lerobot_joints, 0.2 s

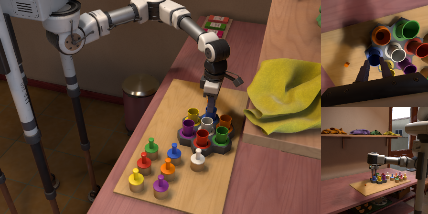R joints -57 94 93 101 87 86 136, 752 58 100, 0 0 -100, 1 -100 0, 29. Torso joints 661. Base. Camera 895 -938 888, -25 74 -62, 95 32 0
{"j1.pos": -56.8, "j2.pos": 94.2, "j3.pos": 93.1, "j4.pos": 100.7, "j5.pos": 86.6, "j6.pos": 86.0, "j7.pos": 135.9, "grip.pos": 26, "t1.pos": 660.6, "forward.pos": 0.0, "left.pos": 0.0, "turn_left.pos": 0.0}

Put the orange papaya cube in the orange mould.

{"j1.pos": -57.1, "j2.pos": 94.7, "j3.pos": 92.6, "j4.pos": 100.8, "j5.pos": 86.0, "j6.pos": 86.4, "j7.pos": 133.6, "grip.pos": 26, "t1.pos": 660.7, "forward.pos": -0.1, "left.pos": 0.0, "turn_left.pos": 0.0}
